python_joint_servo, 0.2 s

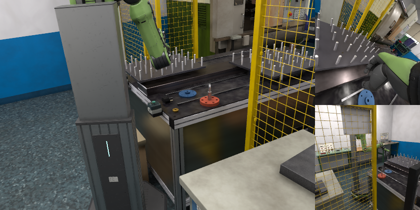R joints -1 18 111 -73 26, 482 -279 240, 5 -4 -100, 94 -35 6, 24, tips 15 27 124, 23 66 125, 6 66 125, -10 40 66. Torso joints 943. Base. Camera -1259 -327 747, 90 6 -43, 3 -100 -7
arm.servo_j([-0.018, 0.308, 1.944, -1.280, 0.458])
arm.gripper.move(0.024)
arm.move_thumb(0.015, 0.027, 0.124)
arm.move_index(0.023, 0.066, 0.125)
arm.move_middle(0.006, 0.066, 0.125)
arm.move_ring(-0.010, 0.040, 0.066)
torso.move(0.943)
base.move(0.000, 0.000, 0.000)

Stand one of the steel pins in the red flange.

arm.servo_j([0.073, 0.134, 1.888, -1.299, 0.193])
base.move(0.000, 0.000, 0.001)
